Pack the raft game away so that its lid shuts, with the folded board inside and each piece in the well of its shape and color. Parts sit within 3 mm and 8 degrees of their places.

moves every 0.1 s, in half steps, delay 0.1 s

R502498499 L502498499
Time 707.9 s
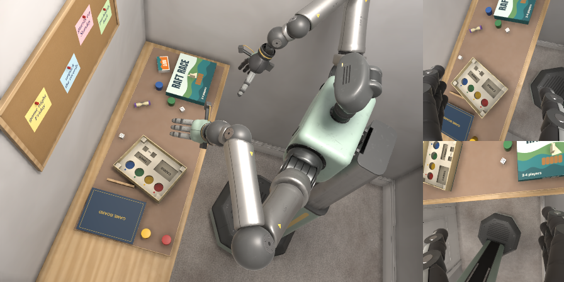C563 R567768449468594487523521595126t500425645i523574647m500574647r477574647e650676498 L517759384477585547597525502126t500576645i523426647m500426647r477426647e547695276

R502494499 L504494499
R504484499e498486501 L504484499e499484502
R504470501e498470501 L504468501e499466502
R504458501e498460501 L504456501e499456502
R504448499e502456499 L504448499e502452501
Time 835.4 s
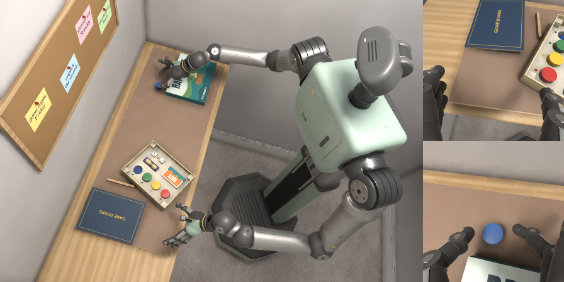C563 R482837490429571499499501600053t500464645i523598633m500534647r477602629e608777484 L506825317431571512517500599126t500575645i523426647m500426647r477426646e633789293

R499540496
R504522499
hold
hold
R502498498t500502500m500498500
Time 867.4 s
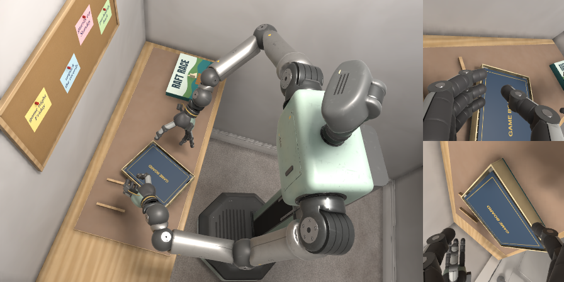C563 R496815404452577457585552498103t500438645i523602630m500559647r477602630e585741484 L467811354461559571560459568020t500520645i523482647m500482647r477482646e565786284

R472502547465576461500t500506500m500489500
R473504549465578464500t500506500m500489500
R473504549465578466500t500507500m500489500
R475504548464578467500t500508500m500488500
R472502547464582468500t500509500m500488500
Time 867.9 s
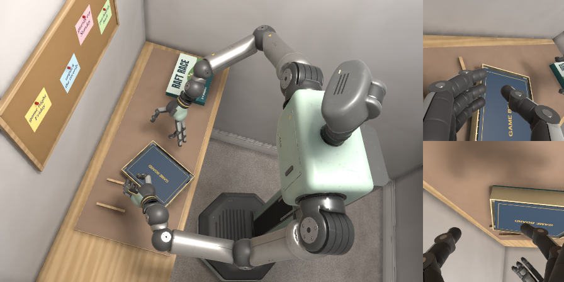C563 R488816418452581465568510428079t500446646i523602630m500543647r477602630e584743483 L467811354461559571560459568020t500520645i523482647m500482647r477482646e565786284

R474504546465580470500t500509500m500488500
R472504547464582471500t500509500m500488500
R473504549463582474500t500509500m500489500
R473504549464584476500t500509499m500494499
R473504549464582477500t500509499m500496499
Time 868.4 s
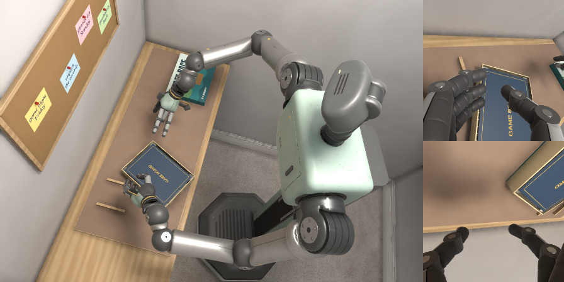C563 R479818433451584475489466407048t500459646i523602630m500525647r477602630e582748480 L467811354461559571560459568020t500520645i523482647m500482647r477482646e565786284

R472504547463582480500t500510500m500498500
R472504547464584482500t500511500
R474504546464584482500m500500501
R473502549463586484500t500508498i500499501m500487496r500498501
R475504548464584486500t500501500i500500499m500499500r500500499
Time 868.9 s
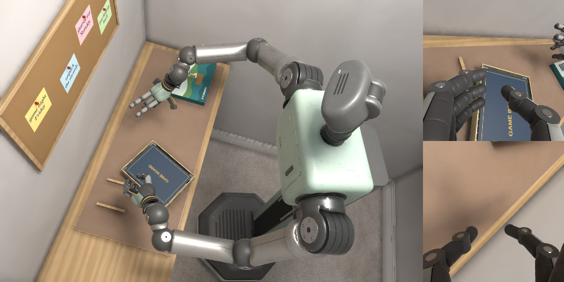C563 R471820445451586484428450452035t500471645i523602630m500523647r477602630e578755475 L467811354461559571560459568020t500520645i523482647m500482647r477482646e565786284

R474504546463582489500t500503500m500501500r500501499
R472502547463586492500t500503501i500501499
R472504547463586493500t500503500r500501500
R472504547464584495500
R474502546465584497500
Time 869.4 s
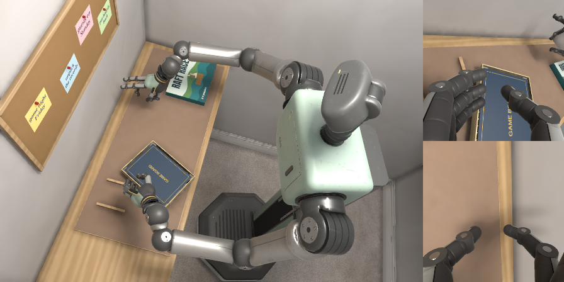C563 R463822459450586493418456535030t500475645i523603629m500522646r477603629e573762468 L467811354461559571560459568020t500520645i523482647m500482647r477482646e565786284

R475504548463584498500
R473504549464586500500
R474504546465584502500
R475502544466580503500
R480502537470568503500
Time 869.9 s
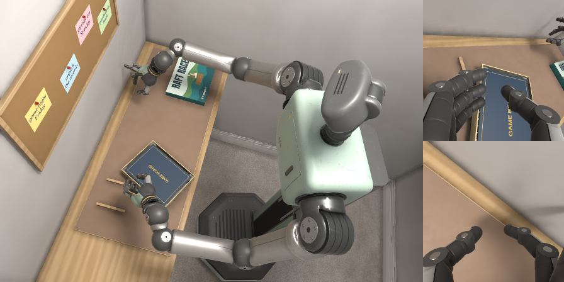C563 R455824473450587503472480594030t500475645i523603629m500522646r477602629e566767459 L467811354461559571560459568020t500520645i523482647m500482647r477482646e565786284

R485500525481546503500
R495498509493520504500
R502496499501504502500
hold
hold
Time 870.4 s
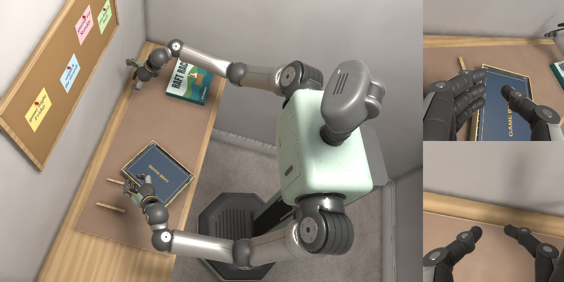C563 R452824478450586507499492600030t500475645i523603629m500522646r477602629e564768457 L467811354461559571560459568020t500520645i523482647m500482647r477482646e565786284

B496501496
B484503483
B469506466
B456509451
R518488499499500503500 B448510443
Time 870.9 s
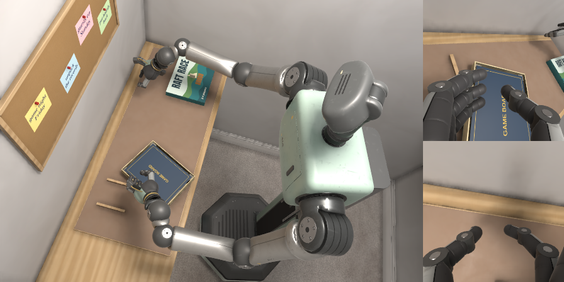C563 R469825487451587511506491599030t500475645i523603629m500522646r477602629e587768459 L475812363466559573565458564020t500520645i523482647m500482647r477482646e572787287

B448510443
B454509450
B466507462
B481504478
hold
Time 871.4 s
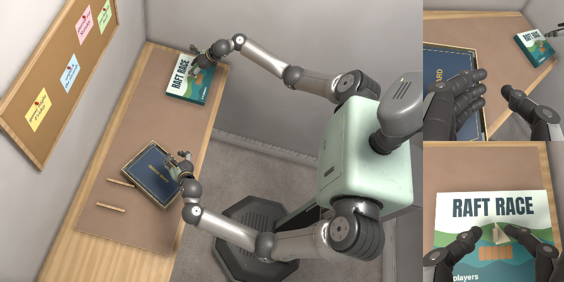C563 R523823505452586519524492597030t500475645i523603629m500522646r477602629e626768457 L507810382479559578576459551020t500520645i523482647m500482647r477482646e583786290

hold
R497502503
hold
hold
hold
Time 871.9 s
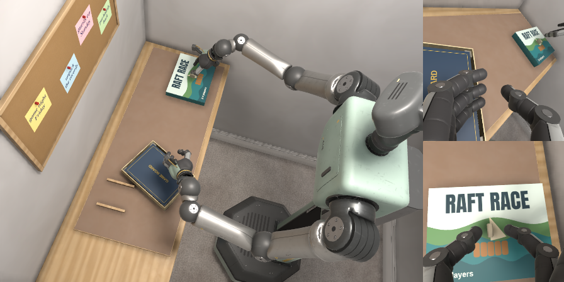C563 R522825506453586519524492597030t500475645i523603629m500522646r477602629e626768457 L505812383480559578575458551020t500520645i523482647m500482647r477482646e583787290

L503498495
hold
hold
hold
R504498499 L493492474497494505500
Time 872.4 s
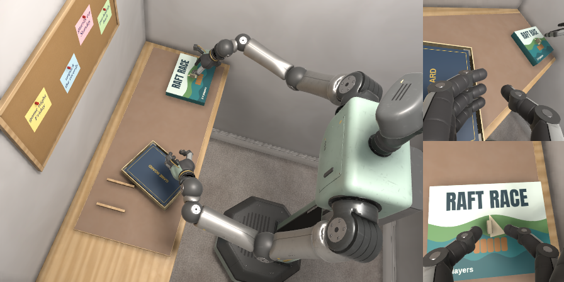C563 R522824506453586519524492597030t500475645i523603629m500522646r477602629e626768457 L505811382480559578575459551020t500520645i523482647m500482647r477482646e583786290

R504500499 L485484449491488511500
L477480427489484515500
L471480420487482516500
L468480417486480517500
L469480418487480519500
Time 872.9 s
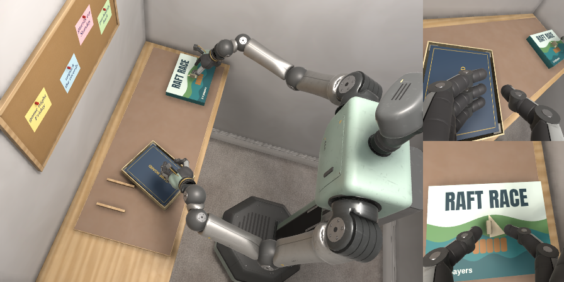C563 R523825506453586519524492597030t500475645i523603629m500522646r477602629e626768457 L499808366463563569572472564020t500520645i523482647m500482647r477482646e588788281

L469480418489480520500
L468478417489480520500
L469478418489480520500
L470480423490480519500
L476484436493484516500
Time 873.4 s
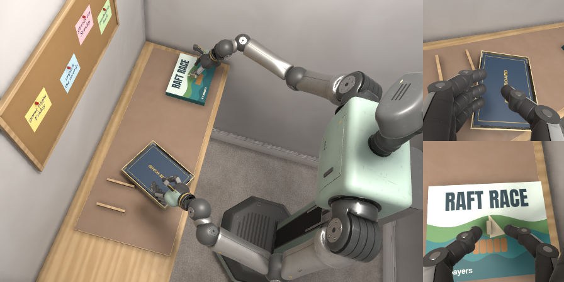C563 R523825506453586519524492597030t500475645i523603629m500522646r477602629e626768457 L490802344440561553562493578020t500520645i523482647m500482647r477482646e596789270

L482488452495488512500
L491494474
L498496491500498503500
hold
hold
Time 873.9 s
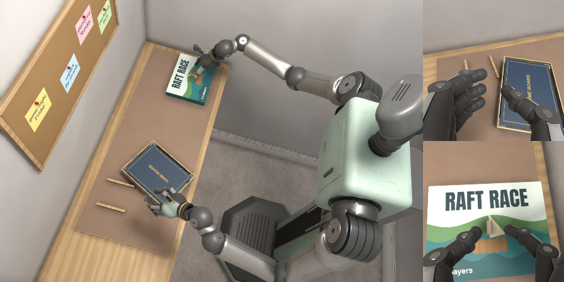C563 R523825506453586519524492597030t500475645i523603629m500522646r477602629e626768457 L486800336433558546556500583020t500520645i523482647m500482647r477482646e598789267

hold
hold
R503496497 L503500497
hold
R503496497
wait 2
R496524493
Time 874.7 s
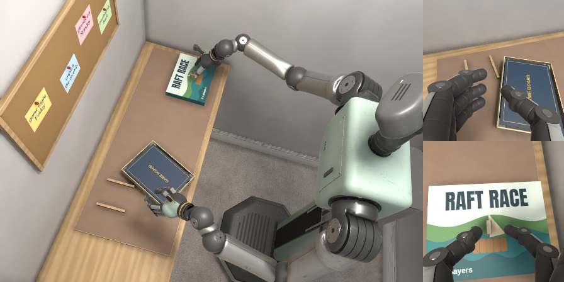C563 R523825506453586519524492597030t500475645i523603629m500522646r477602629e626768457 L486801336433558546556500583020t500520645i523482647m500482647r477482646e598789266

R491550489502500499500
R492558491 L502500499
R497546497
R502526496
hold
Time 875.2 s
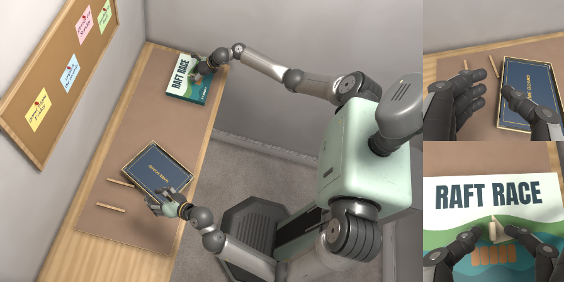C563 R521837505454587519524491597030t500475645i523603629m500522646r477602629e624770455 L486801336433558546556500583020t500520645i523482647m500482647r477482646e598789267

hold
Rt500501500m500499500
R502498499t500505500m500496500
hold
Rt500505500m500496500
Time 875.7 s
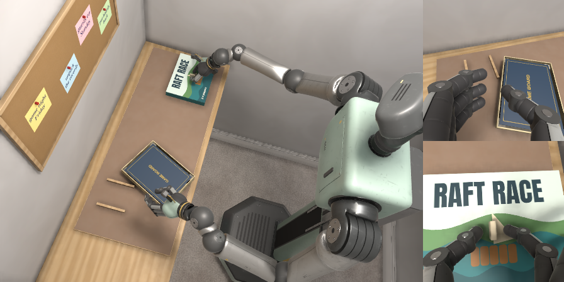C563 R521837505454586520524491597023t500479645i523603629m500519646r477602629e624770455 L486801336433558546556500583020t500520645i523482647m500482647r477482646e598789267

Rt500505500m500496500
Rt500505500m500496500
Rt500505500m500496500
Rt500505500m500496500
Rt500505500m500496500
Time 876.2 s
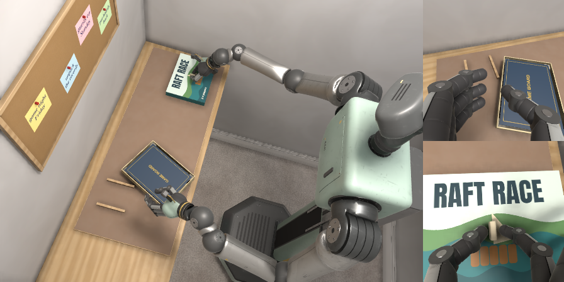C563 R521837505454586520524491597013t500484645i523603629m500515646r477602629e624770455 L486801336433558546556500583020t500520645i523482647m500482647r477482646e598789267

Rt500505500m500496500
Rt500505500m500495500
Rt500502500m500495500
Rt500502499m500497498
Rt500504498i500496503m500492496r500498502
Rt500508496i500494505m500488494r500494505
Ri500494505r500492506
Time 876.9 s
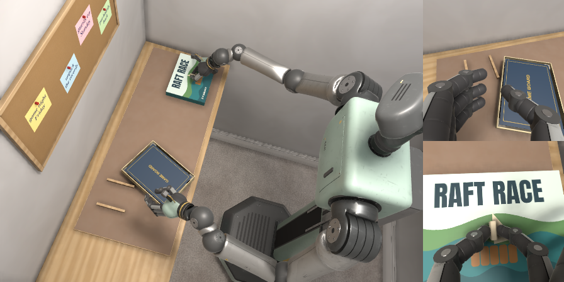C563 R521837505454586520524491597005t500488645i523601631m500511646r477602630e624770455 L486801336433558546556500583020t500520645i523482647m500482647r477482646e598789267

Rt500508497i500494505m500488495r500493506
Ri500494505r500494505
Ri500493505r500493504
Ri500493504
Ri500493504
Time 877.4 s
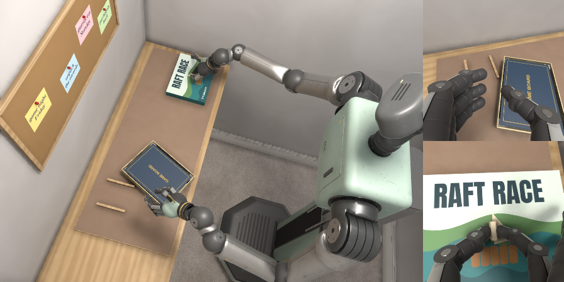C563 R521837505454586520524491597004t500489645i523592638m500510646r477590639e624770455 L486801336433558546556500583020t500520645i523482647m500482647r477482646e598789267

R502492496i500493504
R502466496i500493504
R499438493i500493504
R495428470500492500500
R488432439500484500500e493500498
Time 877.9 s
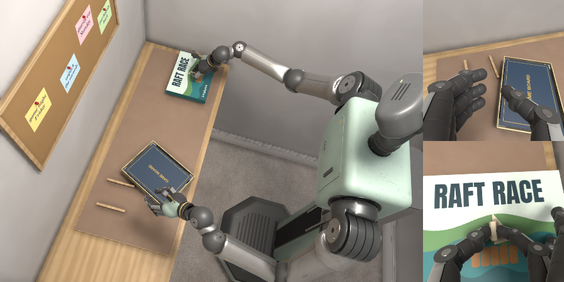C563 R521827502453586519522491597004t500489645i523581644m500510646r477584643e625770455 L486801336433558546556500583020t500520645i523482647m500482647r477482646e598789267

R482458415500480500500e491506489
R476482399500476500500
R473498392500474500500
R474500393500474500500
R476500392499472498500
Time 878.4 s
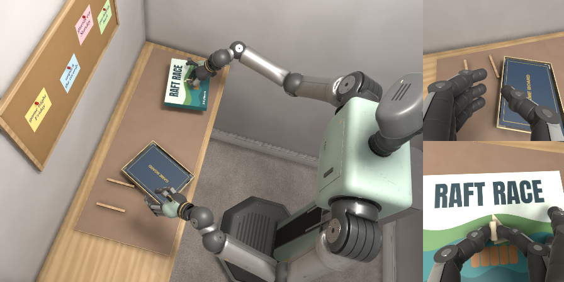C563 R515822479450586510503491600004t500489645i523580645m500510646r477584643e623773450 L486801336433558546556500583020t500520645i523482647m500482647r477482646e598789267

R476498392497472500500
R475498395498474501500
R476498392500474500500 L503498497
R474498393500474500500e472504477
R473498392500472500500
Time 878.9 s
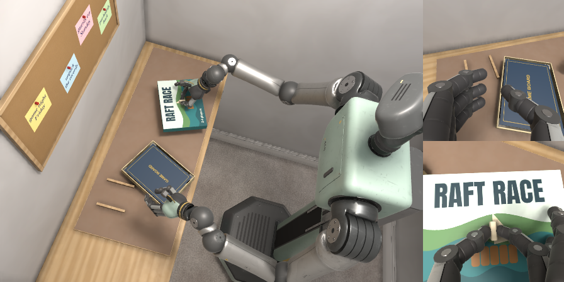C563 R508822450450586496478491597004t500489645i523580645m500510646r477584643e617776442 L486801336433558546556500583020t500520645i523482647m500482647r477482646e598789266

R474498396500474500500
R474498393500474500500
R475498395500474500500
R478500395498474501500
R477498393498472501500
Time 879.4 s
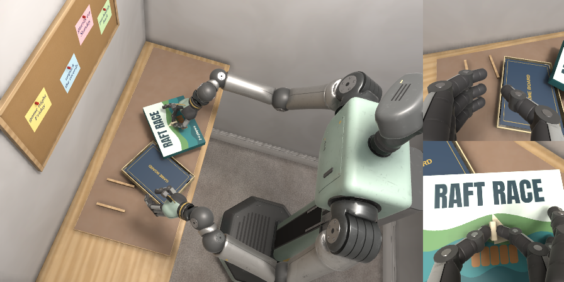C563 R500823421452587485455491589004t500489645i523580645m500510646r477584643e608777433 L486801336433558546556500583020t500520645i523482647m500482647r477482646e598789266

R474498393500472500500
R474498396500474500500
R477500396500474500500
R475498395500474500500
R476496399498476501500
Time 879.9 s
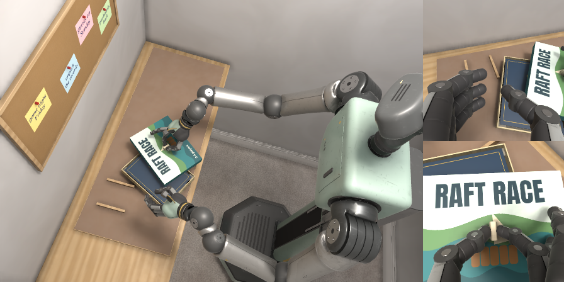C563 R492823389459587472432491573004t500489645i523580645m500510646r477584643e596774422 L486801336433558546556500583020t500520645i523482647m500482647r477482646e598789266

R479498415498480501500
R485498434500484500500
R493496464500490500500
hold
R506498500
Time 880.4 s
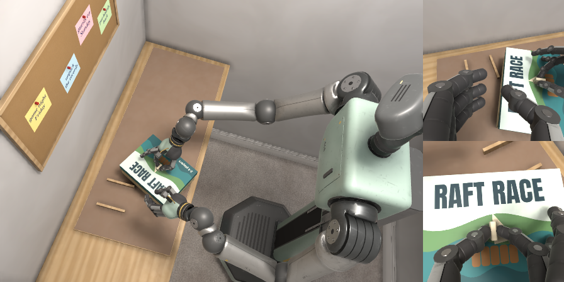C563 R488823374462586467424491564004t500489645i523580645m500510646r477584643e589770416 L486801335433558546556500583020t500520645i523482647m500482647r477482646e599789266

hold
hold
hold
R503498503
hold
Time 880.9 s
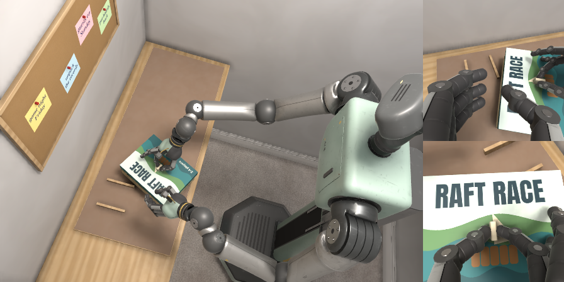C563 R488823374462586467424491564004t500489645i523580645m500510646r477584643e590771416 L486801336433558546556500583020t500520645i523482647m500482647r477482646e599789266

R503498503
hold
hold
hold
R496500493502500499500
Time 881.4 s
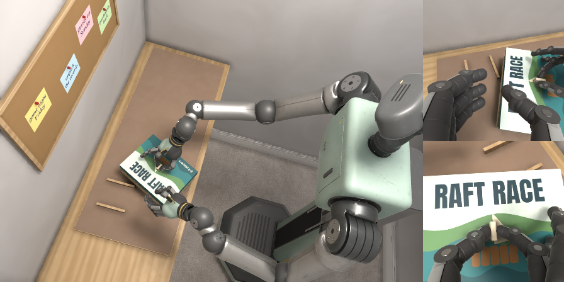C563 R488823375462586467424491564004t500489645i523580645m500510646r477584643e590771416 L486801336433558546556500583020t500520645i523482647m500482647r477482646e599789266

R491502487503502495500
R492500488
R499498496
hold
hold
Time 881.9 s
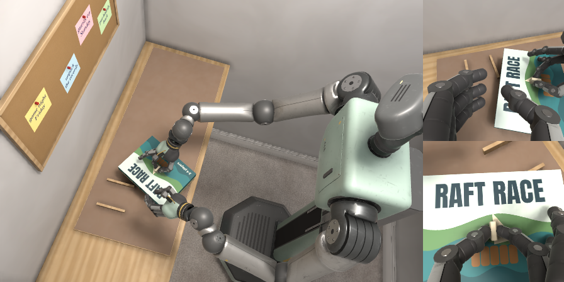C563 R487824373464588468424493565004t500489645i523580645m500510646r477584643e587769414 L486801335433558546556500583020t500520645i523482647m500482647r477482646e599789266

hold
hold
R504500505497500500500
R507500508496498501500
hold
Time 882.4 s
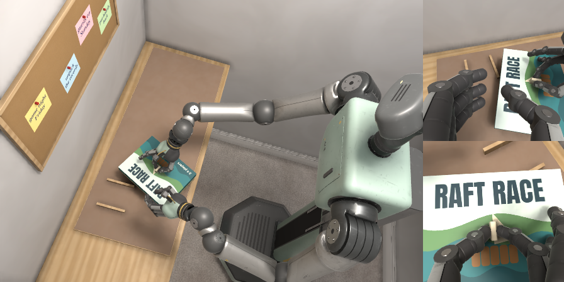C563 R487824373464587467424493565004t500489645i523580645m500510646r477584643e587769415 L486801336433558546556500583020t500520645i523482647m500482647r477482646e599789266

hold
hold
hold
R503498500
R503500500500502500500
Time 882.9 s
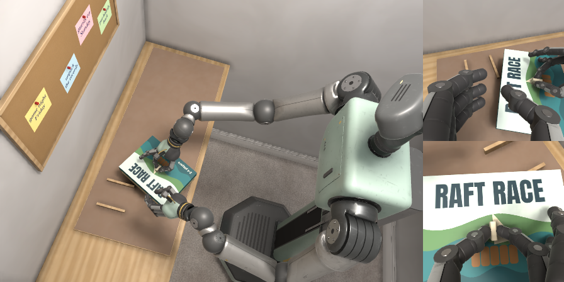C563 R487824374464587466423493564004t500489645i523580645m500510646r477584643e588769415 L486801336433558546556500583020t500520645i523482647m500482647r477482646e599789266

hold
R502500499
R502502499
R503504500
R504506502
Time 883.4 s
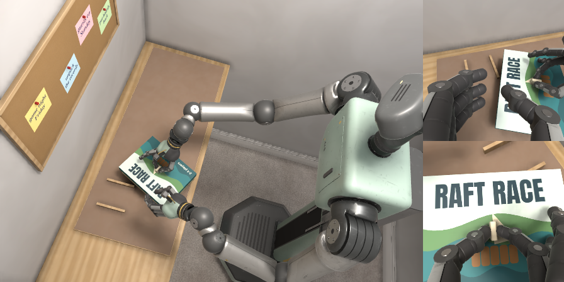C563 R487826373464587466424493565004t500489645i523580645m500510646r477584643e588769414 L486801336433558546556500583020t500520645i523482647m500482647r477482646e599789266

R504508502
R503508500
R503508500
R503508500
R504510502
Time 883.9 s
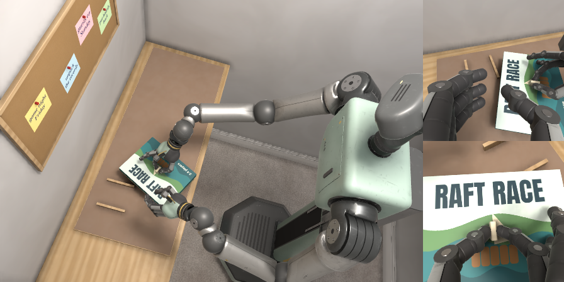C563 R487829373464587466424494565004t500489645i523580645m500510646r477584643e588770414 L486801336433558546556500583020t500520645i523482647m500482647r477482646e599789266

R504510502
R503510500
R503508500
R503506500
R503506500
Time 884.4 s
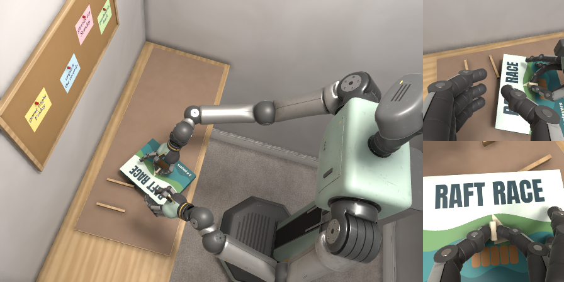C563 R487832373464587466424494565004t500489645i523580645m500510646r477584643e589770414 L486801336433558546556500583020t500520645i523482647m500482647r477482646e599789266

R503504500
R503504500
R503504500
R503502500t500508496i500499500m500489496
hold
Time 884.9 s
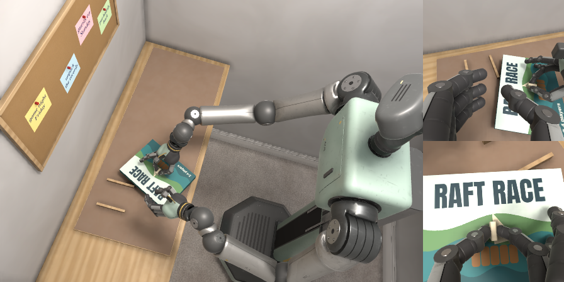C563 R487833373464587466424493565004t500489644i523578645m500511646r477584643e589770414 L486801336433558546556500583020t500520645i523482647m500482647r477482646e599789266

hold
Rt500505498i500499500m500493497r500503498
R503500500t500501500i500501500m500498500r500501500
R503498500t500499500i500501500m500501500
R503496500
R503488500t500499500e492492507
R503476500t500499500m500501500r500499501
R501458502t500495500i500504498m500504500r500503498
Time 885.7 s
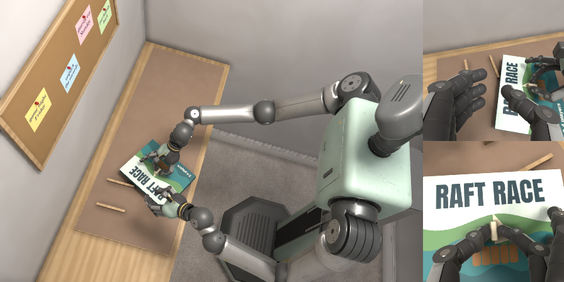C563 R487831373464587467424493565007t500487645i523580645m500512646r477584643e588770415 L486801336433558546556500583020t500520645i523482647m500482647r477482646e598789266

R503440500t500492500i500512493m500508500r500509494
R502426499t500492500i500516490m500507500r500511492
R503426500i500516489r500515489
R503452500i500512491
Ri500508494
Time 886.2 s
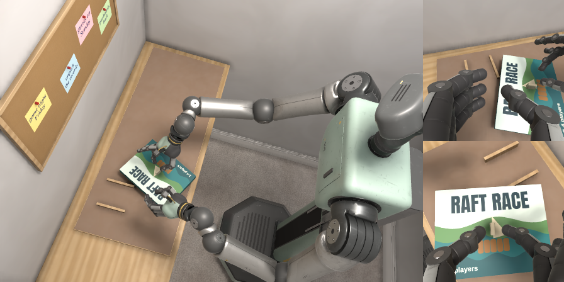C563 R487815373464587467424493565023t500479645i523598632m500520646r477596635e586767415 L486801336433558546556500583020t500520645i523482647m500482647r477482646e598789266

Ri500505496r500505496
R503498500r500504497
R504494502t500498500m500502500r500504496
R504482507497504503500i500502498r500504496
R504470517494508505500t500498500
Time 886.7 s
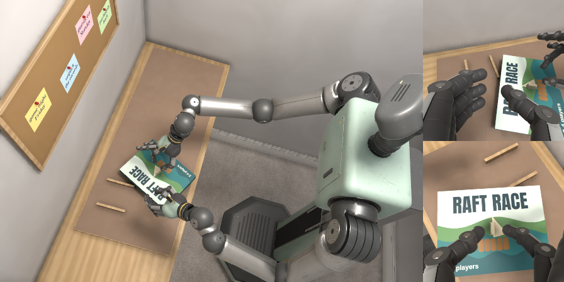C563 R487813374463587466425493566026t500478645i523600631m500521647r477598633e586767415 L486801336433558546556500583020t500520645i523482647m500482647r477482646e598789266

R505460533494512508500t500497500m500503500r500502498
R506454547492514509500m500502500
R506456559491516511500t500496500m500504500
R505462564492518512500t500498500m500501500r500505495
R506472559494516511500t500495500m500504500r500506495
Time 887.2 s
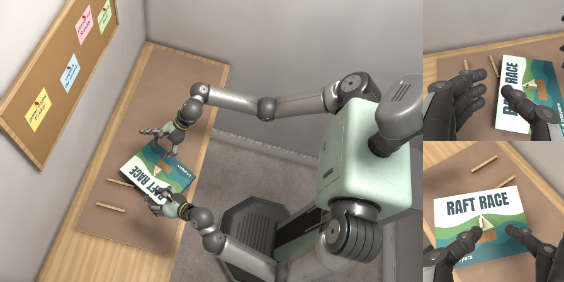C563 R488802389449579467437492577033t500474645i523601631m500525647r477597634e592772421 L486801336433558546556500583020t500520645i523482647m500482647r477482646e598789266

R505478549494512508500
R504488526497506505500
R502496509
hold
hold
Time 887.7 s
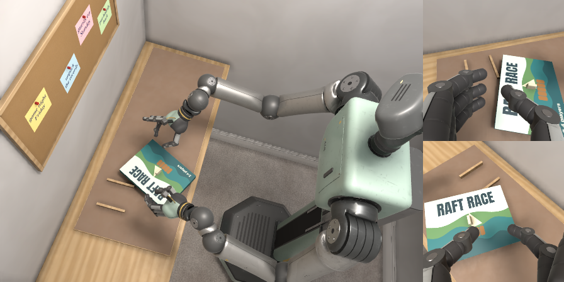C563 R488800394445577467440491580040t500470645i523601631m500528647r477602629e596773423 L486801336433558546556500583020t500520645i523482647m500482647r477482646e598789266

hold
hold
hold
hold
hold
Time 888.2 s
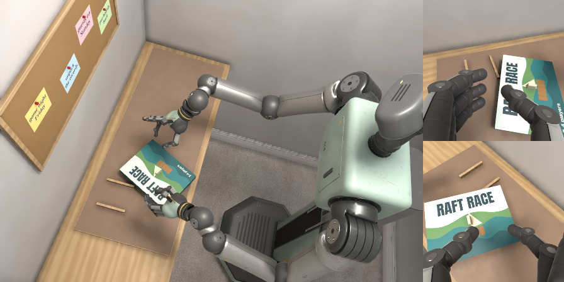C563 R488800394445577467440491580040t500470645i523601631m500528647r477603629e596773423 L486801336433558546556500583020t500520645i523482647m500482647r477482646e598789266

hold
hold
hold
hold
hold
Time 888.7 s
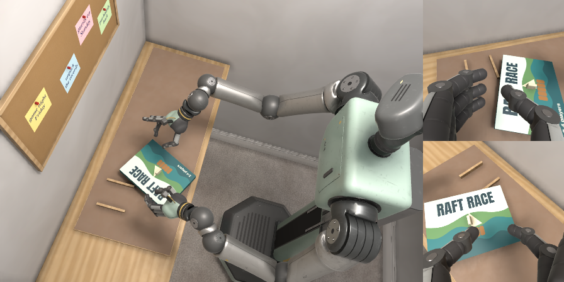C563 R488800393445577467440491580040t500470645i523601631m500528647r477603629e596773423 L486801336433558546556500583020t500520645i523482647m500482647r477482646e598789266

done
